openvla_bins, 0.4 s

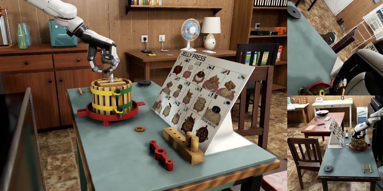R -163 -99 1054, 15 99 8, 93 -17 34, 1, tips 25 49 154, 26 80 157, 9 63 91, -15 59 82, -31 59 74. Base. Camera 414, 0 -95 -31

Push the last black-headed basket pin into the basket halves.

128 135 130 128 128 127 0 128 128 128 128 128 128 128 128 128 128 128 128 128 128 128 128 128 128
